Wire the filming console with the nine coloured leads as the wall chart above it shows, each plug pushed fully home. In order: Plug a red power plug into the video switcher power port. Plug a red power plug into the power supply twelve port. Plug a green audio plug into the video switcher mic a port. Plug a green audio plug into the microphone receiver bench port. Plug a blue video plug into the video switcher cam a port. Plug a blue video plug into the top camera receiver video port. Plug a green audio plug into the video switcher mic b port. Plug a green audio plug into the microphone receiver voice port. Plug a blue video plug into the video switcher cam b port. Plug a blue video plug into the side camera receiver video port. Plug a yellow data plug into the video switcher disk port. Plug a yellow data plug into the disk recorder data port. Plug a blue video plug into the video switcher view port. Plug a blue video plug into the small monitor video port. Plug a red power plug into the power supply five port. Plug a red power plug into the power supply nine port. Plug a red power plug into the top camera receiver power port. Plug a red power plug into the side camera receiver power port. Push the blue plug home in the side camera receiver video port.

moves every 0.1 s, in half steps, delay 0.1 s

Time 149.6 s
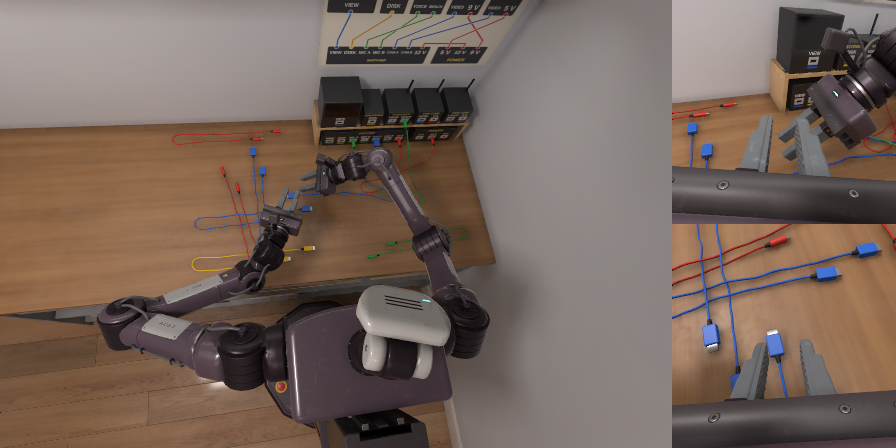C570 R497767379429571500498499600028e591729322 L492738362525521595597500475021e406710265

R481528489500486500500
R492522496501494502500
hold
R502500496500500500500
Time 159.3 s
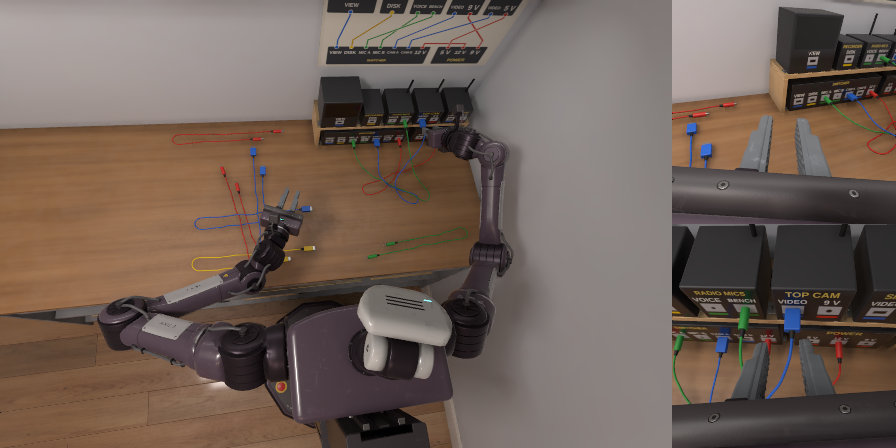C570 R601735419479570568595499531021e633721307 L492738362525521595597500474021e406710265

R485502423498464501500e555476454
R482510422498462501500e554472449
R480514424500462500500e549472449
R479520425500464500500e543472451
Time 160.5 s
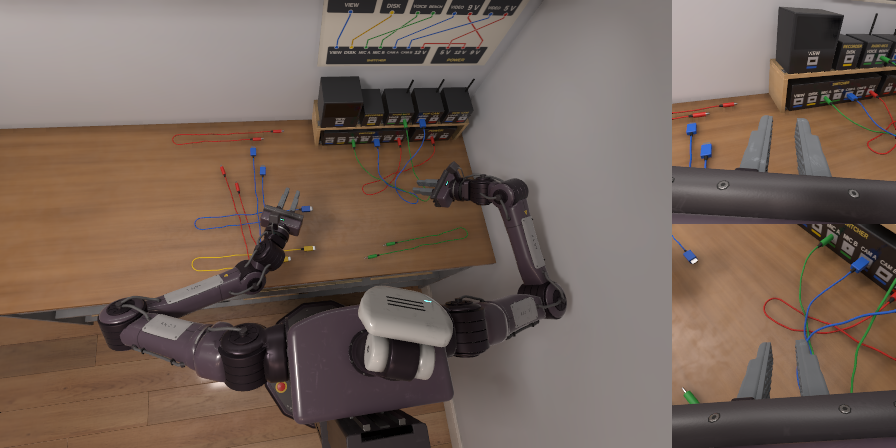C570 R590749372436571531543500590021e655708279 L493738362525521595597500474021e406710265

R481528428500464500500
R483530427500464500500
R484530426500464500500e511470491
R483532427500464500500e510468497
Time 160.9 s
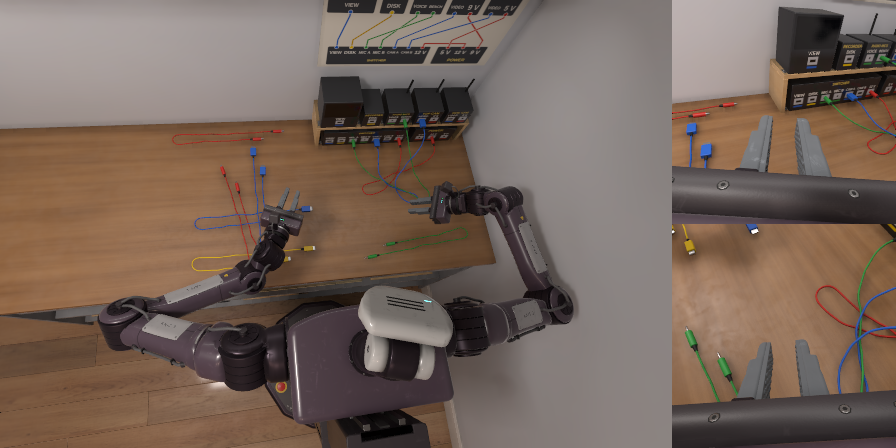C570 R586756356430571512517500599021e657704276 L493738362525521595597500474021e406710265

R484534428500466500500
R482536432500466500500
R484538441500468500500
R485538456500474500500e492514519
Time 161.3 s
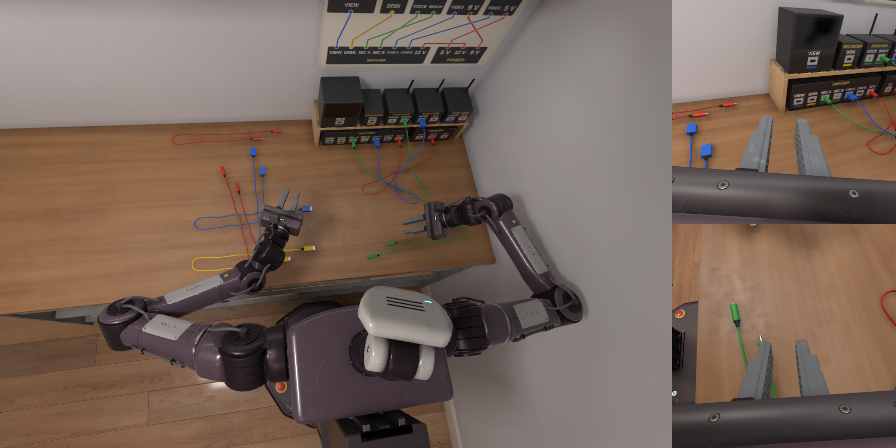C570 R583764342430571494490500600021e657703277 L493738362525521595597500474021e406710265

R487538474499482498500e491516520
R490532487499490498500e491518517
R493518495500496500500
hold
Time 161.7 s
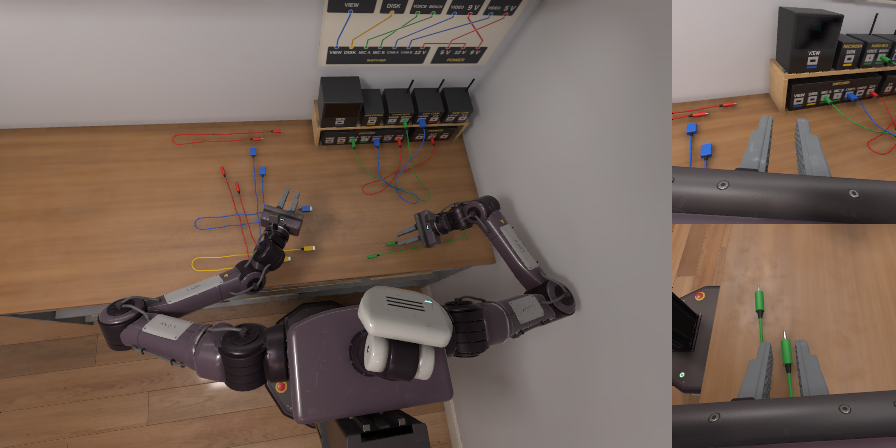C570 R580772337431571485479500598021e655705280 L493738362525521595597500475021e406710265

hold
hold
R490518497500498500500
R485536497
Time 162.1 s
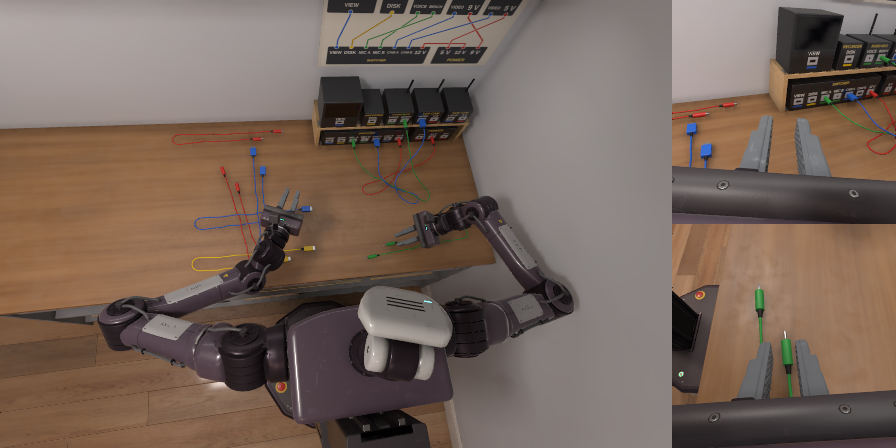C570 R579773337431571484478500598021e655707281 L493738362525521595597500475021e406710265

R488540497500498500500
R493532498
R496522498
R499512498
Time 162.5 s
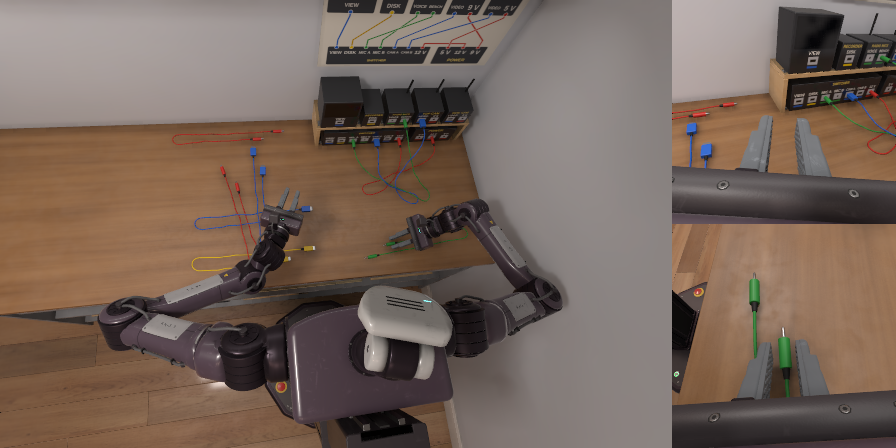C570 R578781337431570483477500597021e653712282 L493738362525521595597500475021e406710265

R499506498
hold
hold
R500498497502500499479
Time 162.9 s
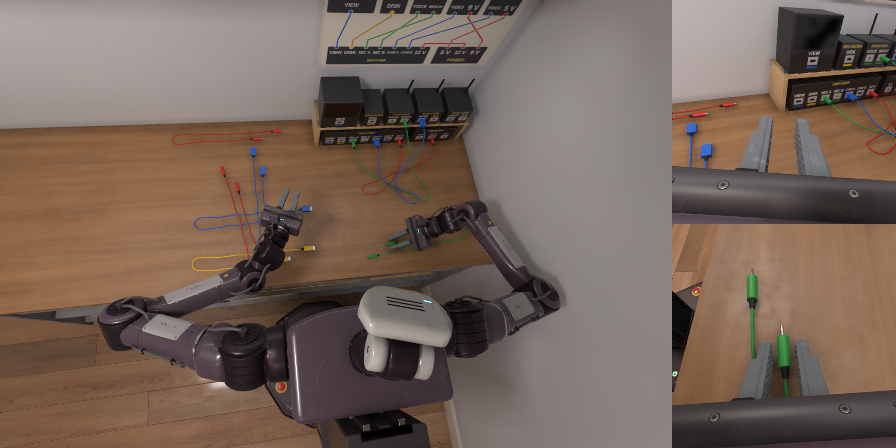C570 R577782337431571484477500597021e652712282 L492738362525521595597500475021e406710265

hold
hold
hold
hold
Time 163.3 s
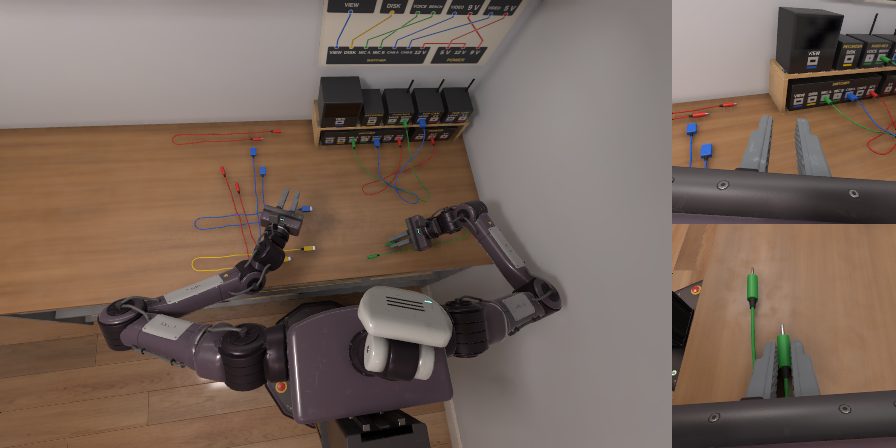C570 R578782337431571484477500597010e653712282 L492738362525521595597500475021e406710265

hold
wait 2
R499480498500504500500
R498462501500508500500
R497454510500518500500
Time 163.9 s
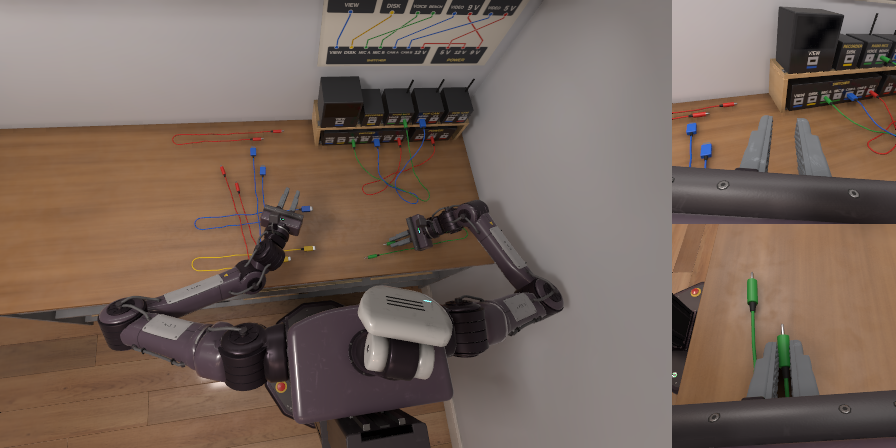C570 R578778337431571486480500598010e654709281 L493738362525521595597500474021e406710265

R492454522500526500500
R487462541500532500500
R484472556501536502500
R481480563501538502500
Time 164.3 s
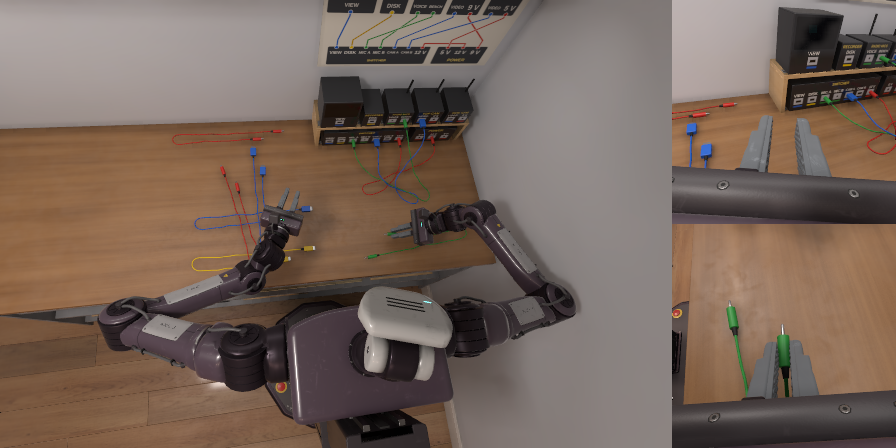C570 R575770346430571502503500600010e656706278 L492738362525521595597500475021e406710265

R481486566500538500500
R481490566500538500500
R481492566502538499500
R483494565502538499500
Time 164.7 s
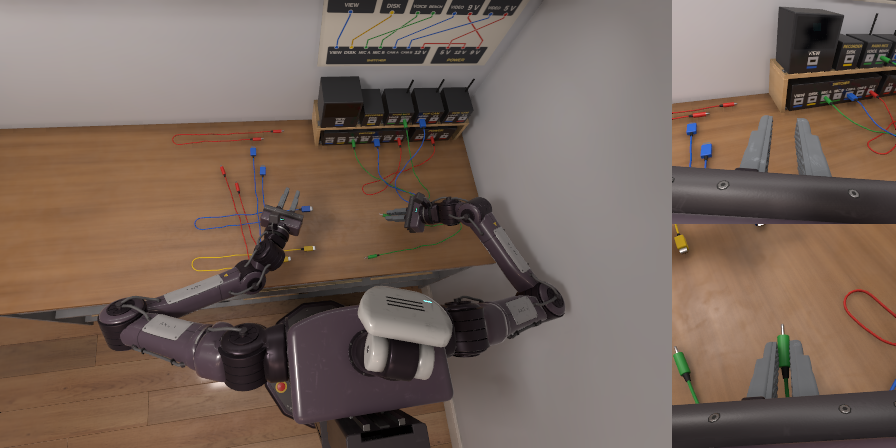C570 R571768361433571522532500595010e653713280 L493738362525521595597500475021e406710265

R483494565501538502500
R483494565501538502500
R485494565502538499500
R485492565502538499500
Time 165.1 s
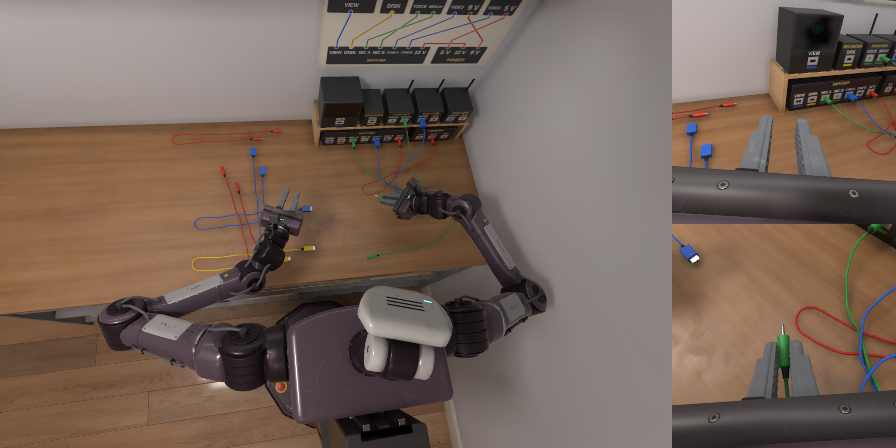C570 R567767376442571541558500582010e647721285 L492738362525521595597500475021e406710265

R484492564500536500500
R484492564500536500500
R484494564500538500500
R487494564500538500500
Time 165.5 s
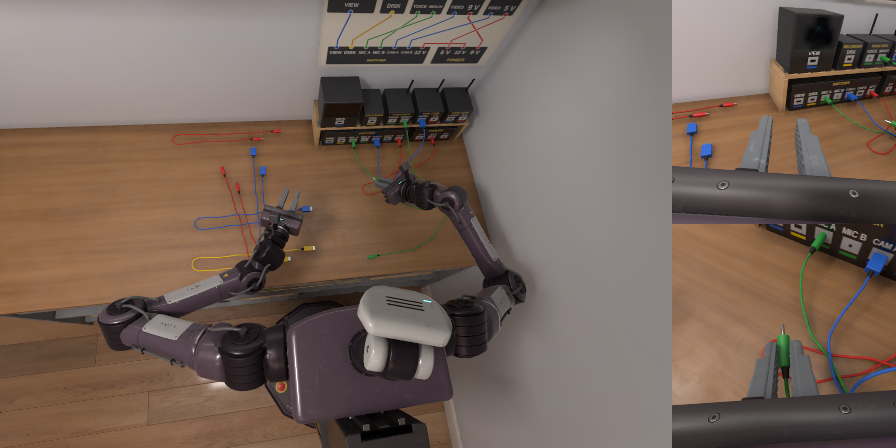C570 R564766391456571555578501562010e638728292 L492738362525521595597500475021e406710265

R486496562502538499500
R487498561502538499500
R487502561500538500500
R489510560500538500500
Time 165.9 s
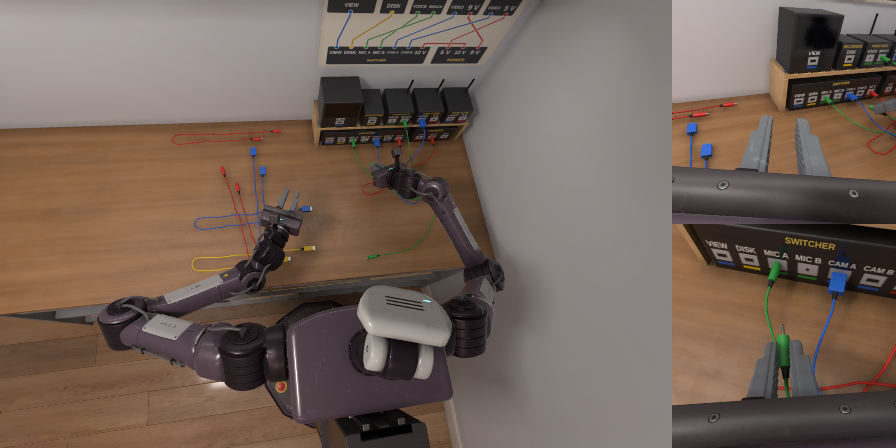C570 R561766405473571565593500537010e627733301 L492738362525521595597500475021e406710265

R489518557502536499500
R490530554502530499500
R490538552500524500500
R492534545
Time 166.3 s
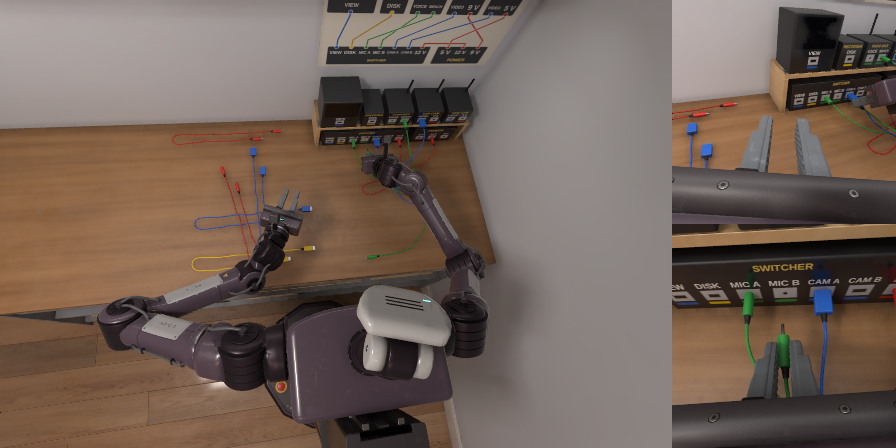C570 R558772418490571569599500515010e616735308 L492738362525521595597500475021e406710265

R494522538502504499500
R498510527
R497502515
R501498507
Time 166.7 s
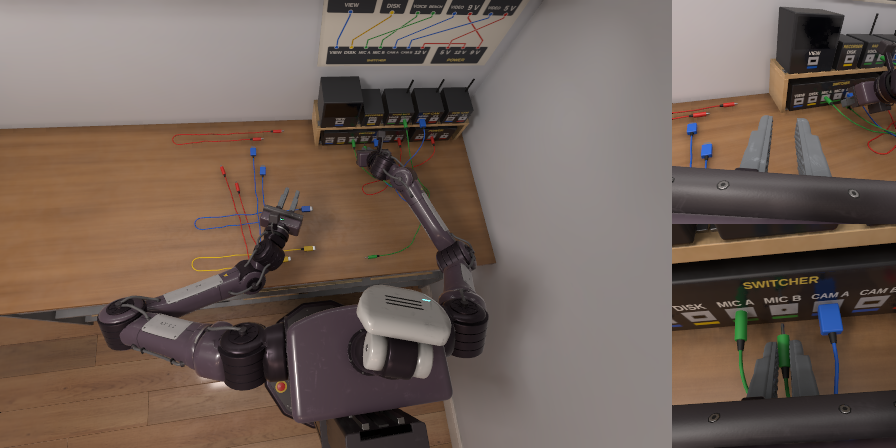C570 R557776424491571570599500513010e611734312 L492738362525521595597500475021e406710265

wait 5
R502498499
hold
R502498499
hold
hold
R502496503
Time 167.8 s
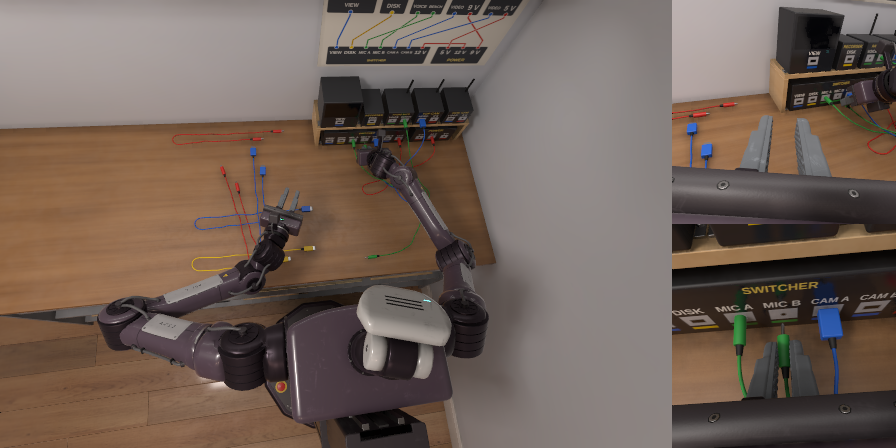C570 R557776425491571570599500513010e611734312 L492738362525521595597500475021e406710265

R505494509
R502496512
R499498511
R498496517
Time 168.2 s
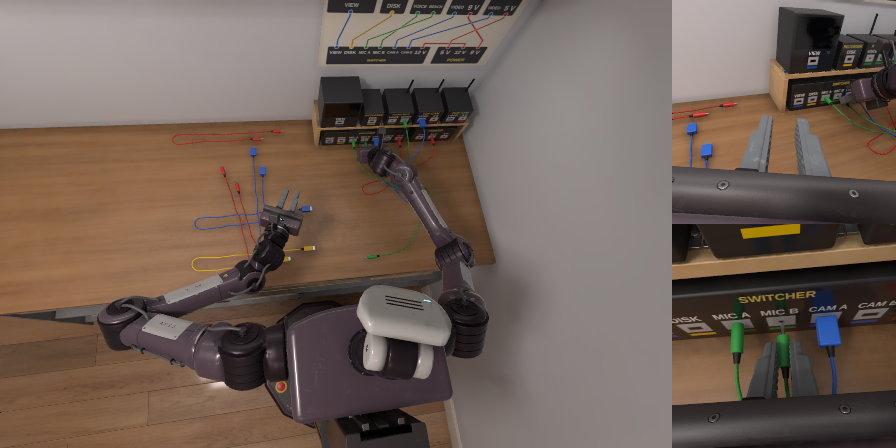C570 R557775428491571570599500513010e610733314 L492738362525521595597500475021e406710265

R499496521
R500498523
R499498521
R499498521
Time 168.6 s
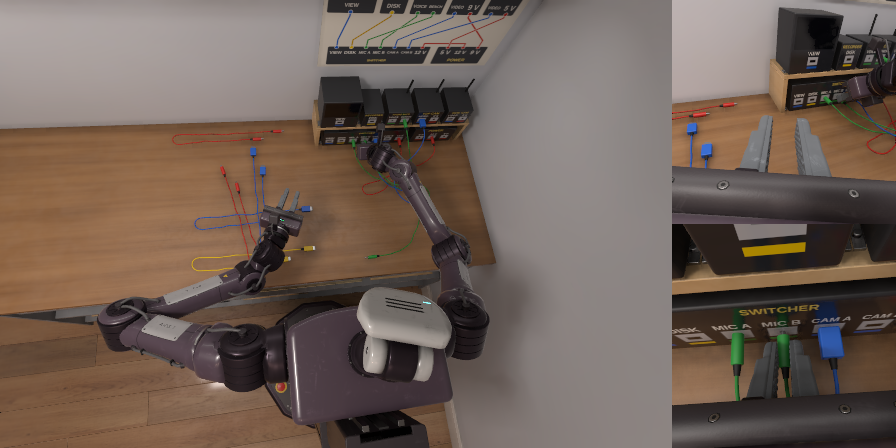C570 R557775430491572569599499513010e607731316 L492738361525520595597500474021e406710265

R501498517
R502498506
R503496498
R502496496
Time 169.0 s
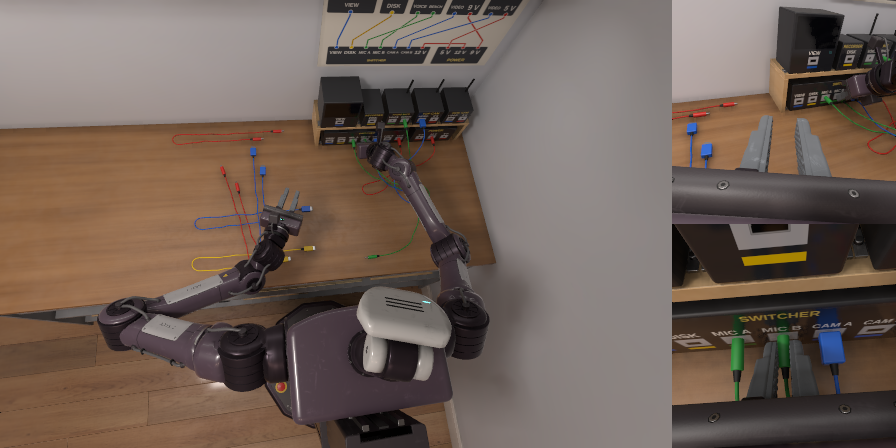C570 R556775431491572569599500513010e607732316 L492738362525521595597500475021e406710265

hold
hold
hold
R502498496501500502510
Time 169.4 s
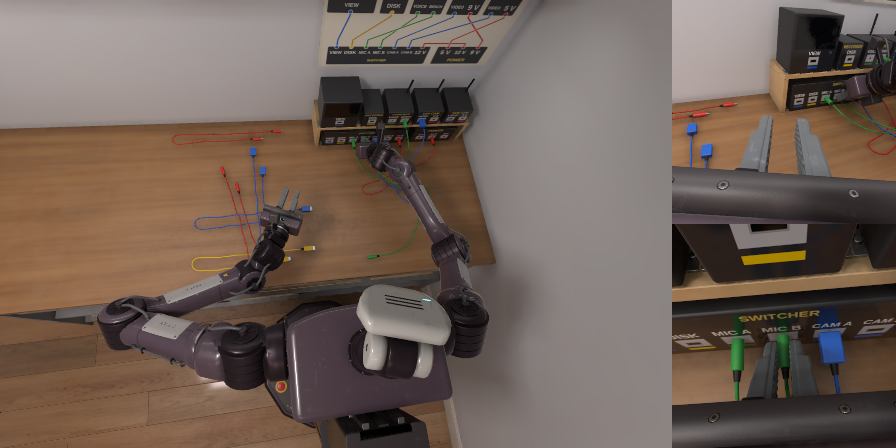C570 R556775431491571570599500513010e607732316 L492738362525521595597500475021e406710265

hold
hold
hold
hold
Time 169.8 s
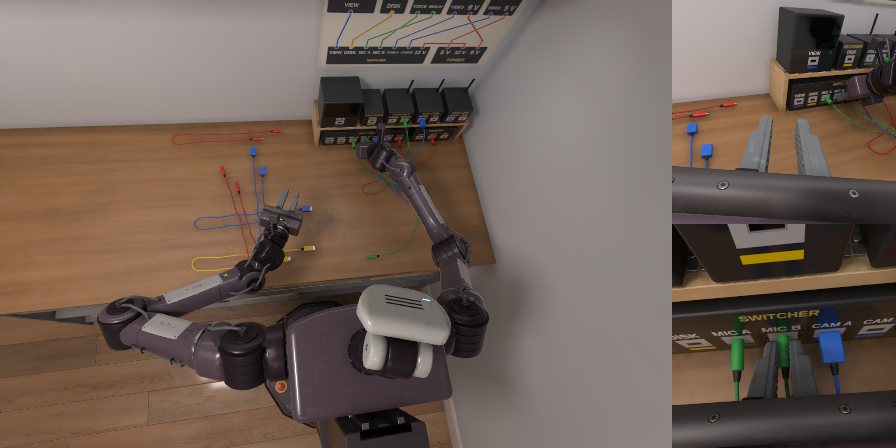C570 R557775431491571570599500513020e608732316 L492738362525521595597500475021e406710265

hold
R500496497
R501486489e508494501
R504472476
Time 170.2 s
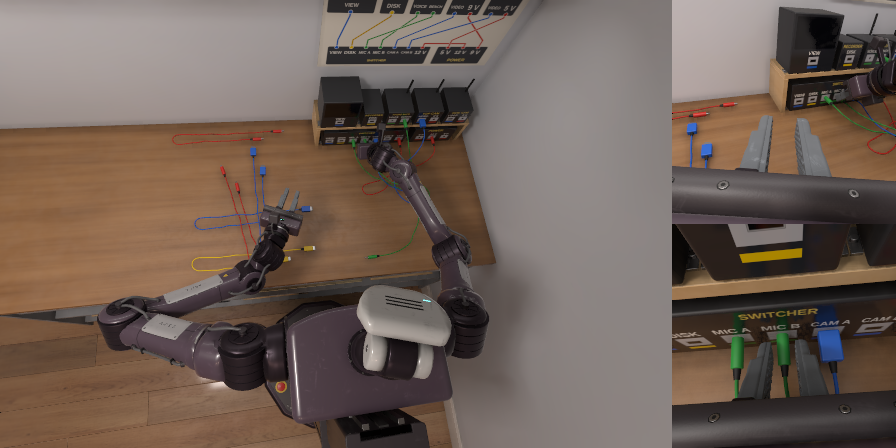C570 R557774430491571570599500513020e609732315 L492738362525521595597500475021e406710265

R506462462502494499500
R506460449500488500500
R504464438500478500500
R504472431500468500500
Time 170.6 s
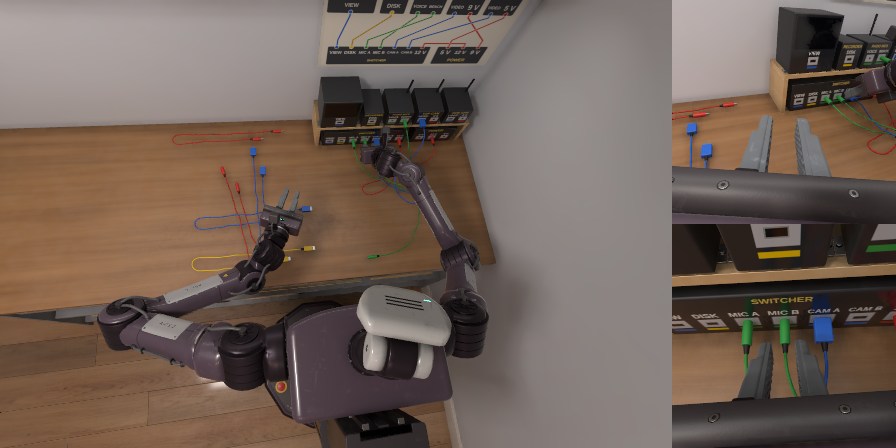C570 R558766419484570569598500522020e617733310 L492738362525521595597500474021e406710265

R505484429500464500500
R504490428500464500500
R503494426498464501500
R503498426498464501500
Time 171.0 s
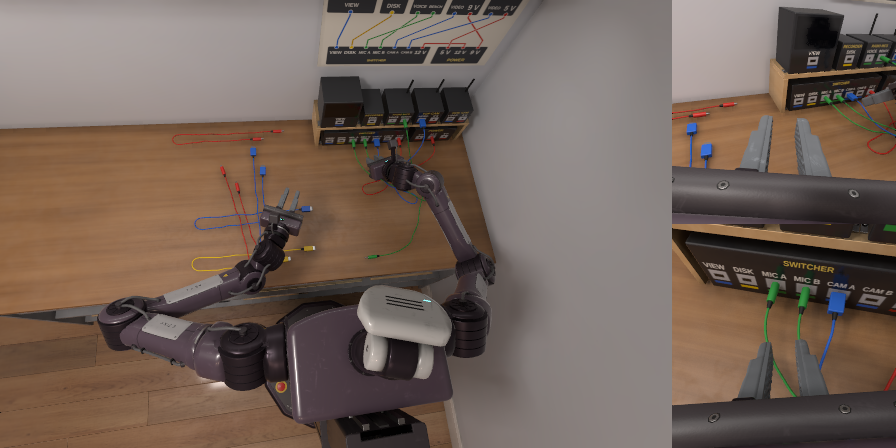C570 R559763404467570563588500547020e627733301 L492738362525521595597500474021e406710265

R503500423500464500500
R505500422500464500500e545478464
R505500422500462500500
R506500424500462500500
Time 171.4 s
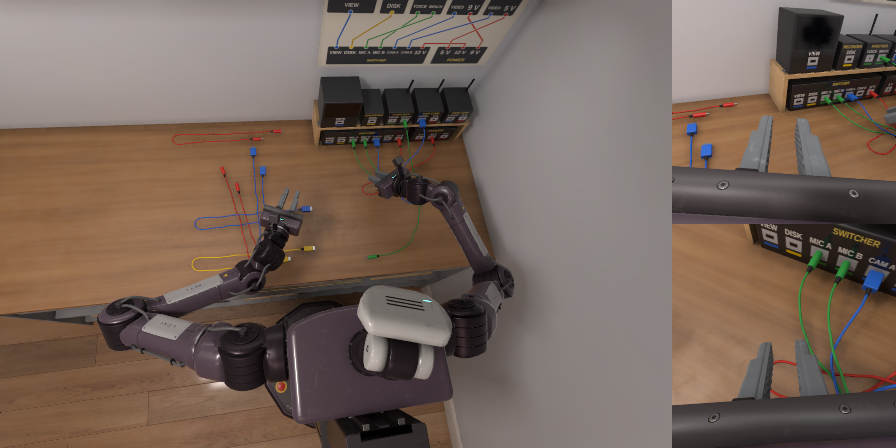C570 R560763387451570552572499569020e638729292 L492738362525521595597500474021e406710265

R506502424498464501500
R503500423498464501500
R505500422500464500500
R506500424500464500500
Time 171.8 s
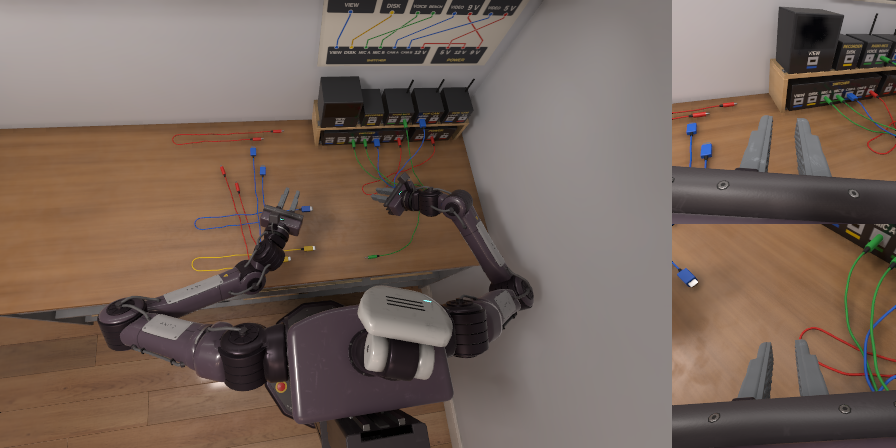C570 R561764371439570536551500586020e646723285 L492738362525521595597500474021e406710265

R507500423500464500500
R507500423500464500500
R507500423500464500500
R507500423500464500500
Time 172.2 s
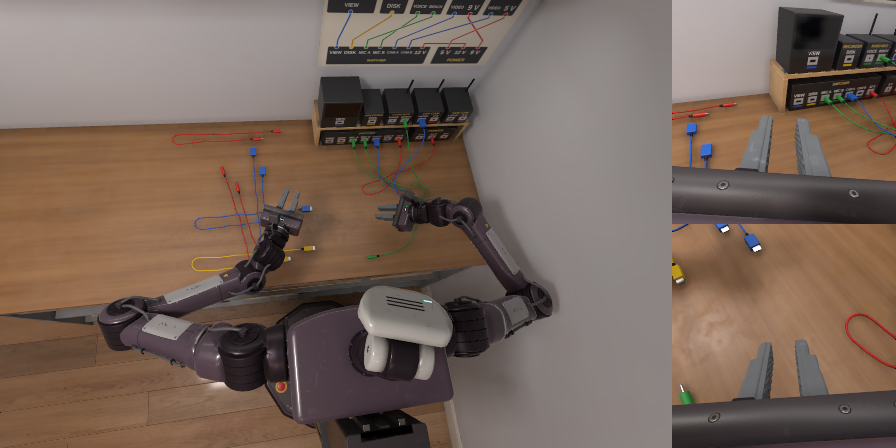C570 R563764354432571519526499597020e652715279 L492738362525521595597500474021e406710265

R507500423498464501500
R507500423498464501500
R507504423500464500500
R506508424500464500500
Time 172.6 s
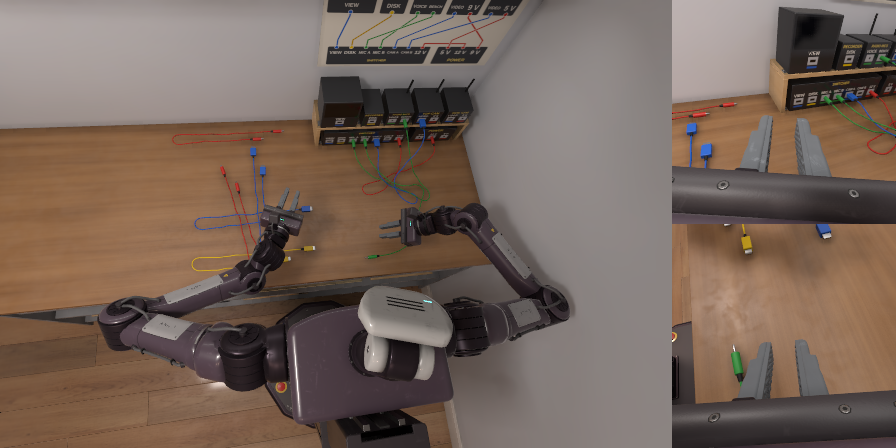C570 R565765337429570499498499600020e656707276 L492738362525521595597500474021e406710265

R504516431500468500500
R499524444500474500500
R494530467500482500500
R492530486500490500500
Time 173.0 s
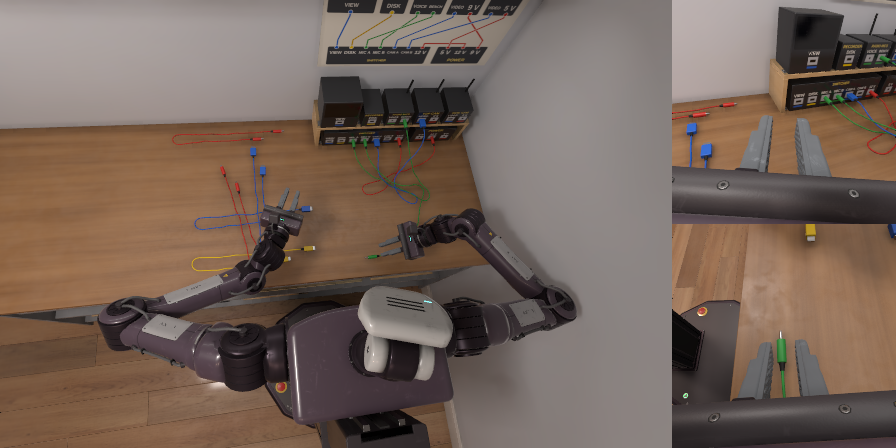C570 R565770326430570485479499598020e656707276 L492738362525521595597500475021e406710265

R493518495500494500500
hold
hold
hold
R490518497499508498500
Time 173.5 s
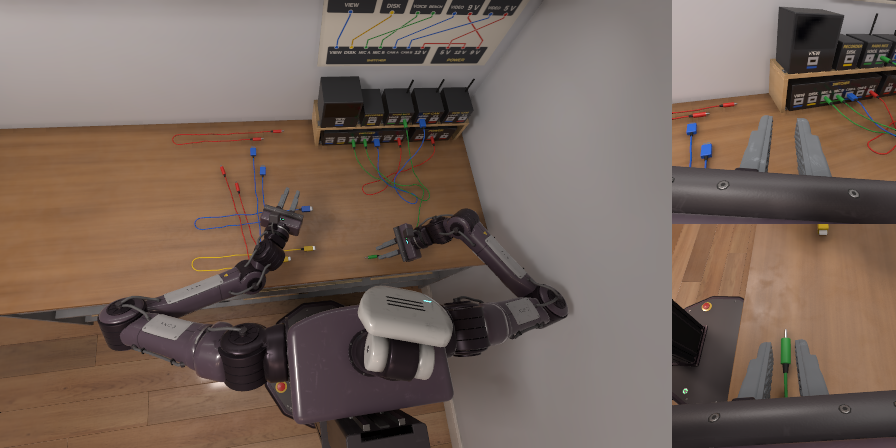C570 R564772325431570483476499597020e654710277 L492738362525521595597500474021e406710265

R483536495499514498500
R485538494500510500500
R492530496502506499500
R496522498
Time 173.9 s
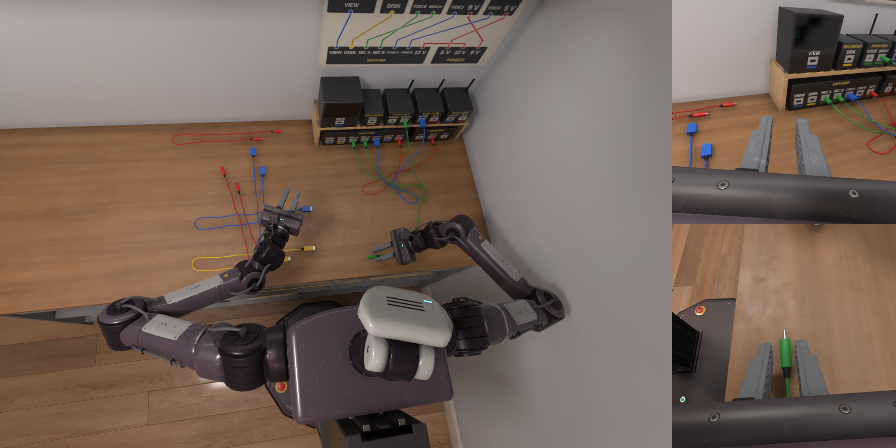C570 R561779325430571488483500599020e653714275 L492738362525521595597500474021e406710265

R499514498
hold
hold
R500498497500500500480
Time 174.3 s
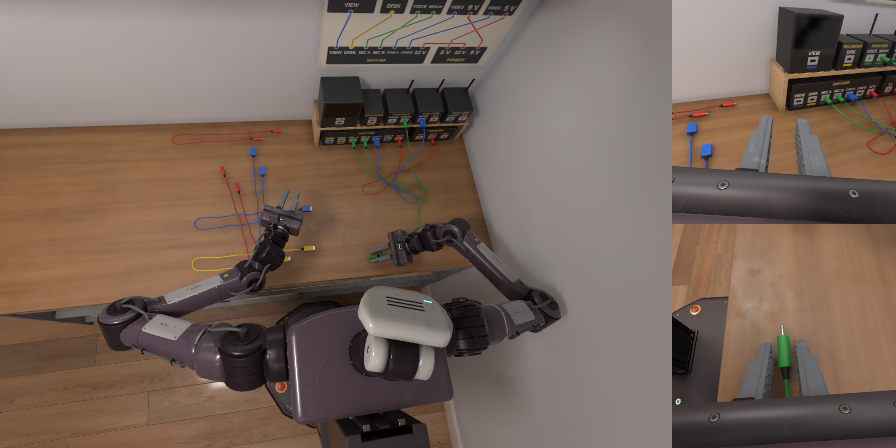C570 R561782325430571488484500599020e653715275 L492738362525521595597500475021e406710265

hold
hold
hold
hold
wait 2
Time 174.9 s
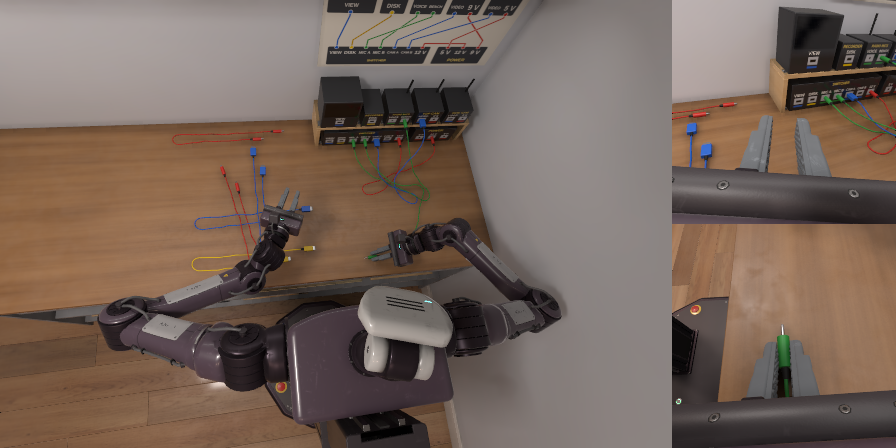C570 R561782325430571488484500599010e653715275 L492738362525521595597500475021e406710265

hold
R499480498500504500500
R500462500500510500500
R503450510500518500500
R503446526500524500500
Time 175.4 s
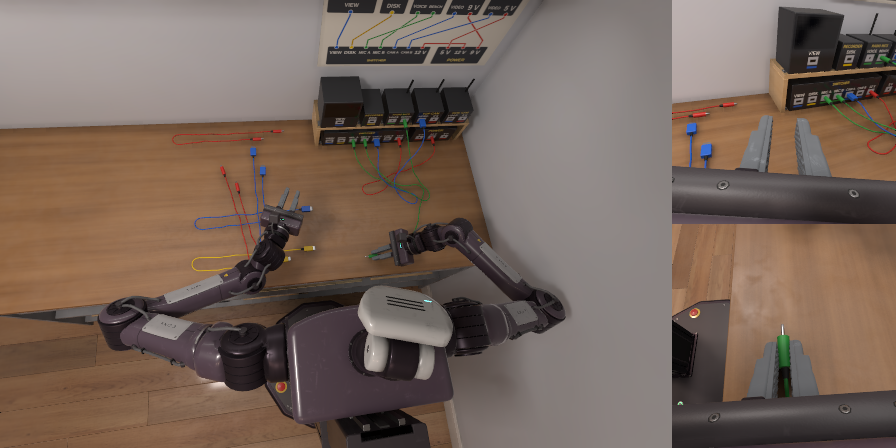C570 R561776325430571492489500599010e656709274 L492738362525521595597500474021e406710265

R505450545500530500500
R509456562500534500500
R510462571500536500500
R511468575503536500500
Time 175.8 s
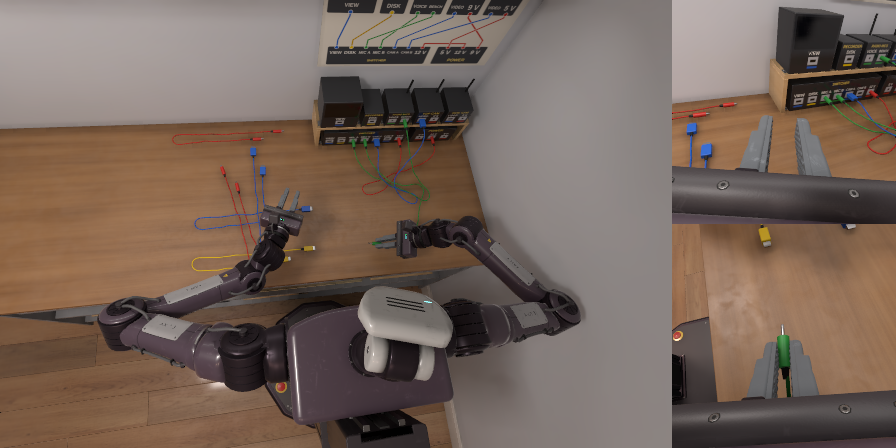C570 R562766337430571508513501599010e657704273 L492738362525521595597500475021e406710265

R511472575503536500500
R511472575500538500500
R510472574500538500500
R511472575500536500500
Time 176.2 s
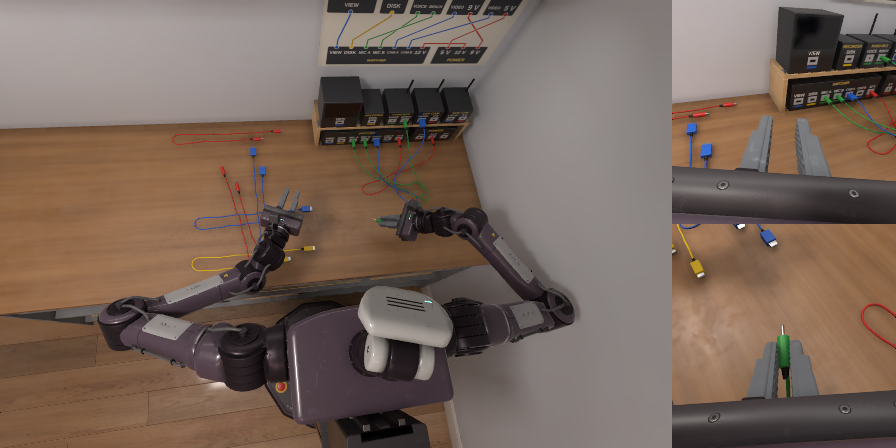C570 R565760354435571528540500592010e655710276 L493738362525521595597500475021e406710265

R513472574500536500500
R513472574502536499500
R513472574502536499500
R514472573500536500500
